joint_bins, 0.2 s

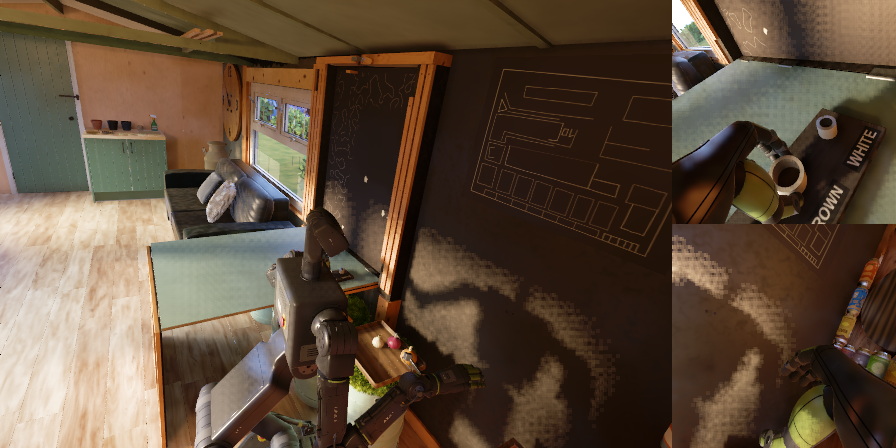R joints -8 20 6 132 2 -38 31, 488 -281 931, 77 7 -63, 63 -19 75, 70, tips 15 4 124, 21 89 125, 4 90 125, -12 90 122, -28 92 108. L joints -14 49 36 81 29 -58 52, 355 713 776, 29 -3 -96, -30 -95 -6, 39, tips 15 -19 124, 23 -73 125, 6 -73 125, -10 -43 56, -22 -42 51. Torso joints 368. Base. Camera -279 -902 1761, 35 86 -37, 94 -33 11

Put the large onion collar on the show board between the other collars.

128 128 128 128 128 128 128 185 128 128 128 128 128 128 128 128 128 128 128 128 128 128 128 128 127 128 128 128 128 128 65 128 128 128 128 128 128 128 128 128 128 128 128 128 128 128 128 128 128 128
